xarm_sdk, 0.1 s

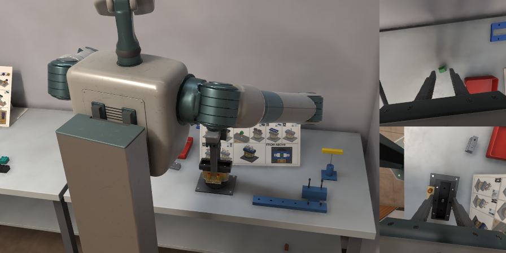R 462 -74 952, 0 0 -100, 98 18 0, 56. L 717 325 905, 0 0 -100, 23 -97 0, 42. Base. Camera -896 -624 2019, 77 37 -52, 41 -91 -4
right.set_servo_cartesian([461.6, -74.0, 952.4, 179.9, 0.2, 100.5])
right.set_gripper_position(370)
left.set_servo_cartesian([717.1, 325.0, 905.2, 179.9, -0.1, 13.2])
left.set_gripper_position(282)
base.move(0.0, 0.0, 0.0)

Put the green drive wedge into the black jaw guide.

right.set_servo_cartesian([461.1, -73.8, 950.5, 179.9, 0.2, 100.4])
right.set_gripper_position(301)
left.set_servo_cartesian([717.1, 325.1, 905.2, 179.8, -0.1, 13.2])
base.move(0.1, 0.0, 0.0)
